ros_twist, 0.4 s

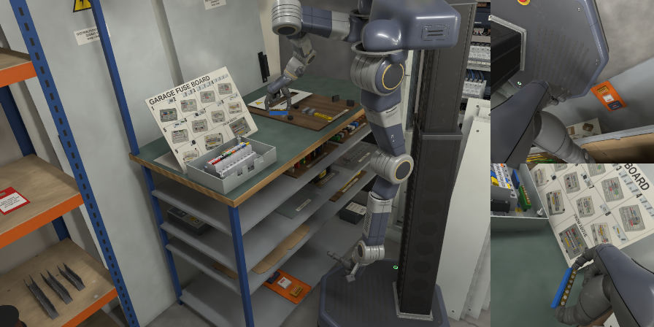R 420 -284 976, 0 0 -100, 99 17 0, 44, tips 15 7 124, 15 87 125, 7 44 65, -10 41 58, -22 41 52. L 171 93 512, 73 -58 -38, 49 6 87, 96, tips 15 12 123, 21 -106 124, 4 -106 125, -13 -107 122, -28 -104 102. Base. Camera 162 1231 1616, 23 -84 -50, -97 -21 -10

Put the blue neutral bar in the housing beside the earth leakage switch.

right_twist: {linear: {x: 0.138, y: 0.200, z: 0.001}, angular: {x: 0.02, y: 0.00, z: 0.55}}
right_gripper: {position: 0.029}
right_thumb: {thumb_x: 0.000, thumb_y: 0.000, thumb_z: 0.000}
right_index: {index_x: 0.000, index_y: 0.000, index_z: 0.000}
right_middle: {middle_x: 0.000, middle_y: 0.000, middle_z: 0.000}
right_ring: {ring_x: 0.000, ring_y: 0.000, ring_z: 0.000}
right_little: {little_x: 0.000, little_y: 0.000, little_z: 0.000}
left_twist: {linear: {x: 0.000, y: 0.000, z: 0.000}, angular: {x: 0.00, y: 0.00, z: 0.00}}
left_gripper: {position: 0.096}
left_thumb: {thumb_x: 0.000, thumb_y: 0.000, thumb_z: 0.000}
left_index: {index_x: 0.000, index_y: 0.000, index_z: 0.000}
left_middle: {middle_x: 0.000, middle_y: 0.000, middle_z: 0.000}
left_ring: {ring_x: 0.000, ring_y: 0.000, ring_z: 0.000}
left_little: {little_x: 0.000, little_y: 0.000, little_z: 0.000}
cmd_vel: {linear: {x: 0.000, y: 0.000}, angular: {z: 0.000}}
